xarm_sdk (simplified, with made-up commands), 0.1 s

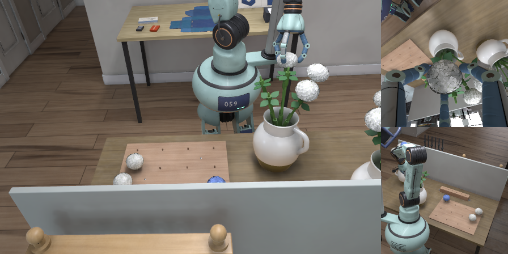R 259 137 397, 36 -13 -93, 88 38 29, 67, tips 0 -42 146, 36 20 146, -36 20 146. Base. Camera 1233 -304 930, -78 6 -63, 13 99 -6
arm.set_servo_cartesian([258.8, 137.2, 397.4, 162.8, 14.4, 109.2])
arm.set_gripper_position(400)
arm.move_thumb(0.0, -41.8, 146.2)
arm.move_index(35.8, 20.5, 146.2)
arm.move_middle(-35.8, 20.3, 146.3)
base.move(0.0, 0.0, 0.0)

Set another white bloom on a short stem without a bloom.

arm.set_servo_cartesian([258.5, 137.5, 397.3, 162.8, 14.4, 109.2])
arm.set_gripper_position(424)
arm.move_thumb(0.0, -44.8, 146.3)
arm.move_index(38.8, 22.0, 146.2)
arm.move_middle(-38.8, 21.9, 146.3)
base.move(0.0, -0.2, 0.0)
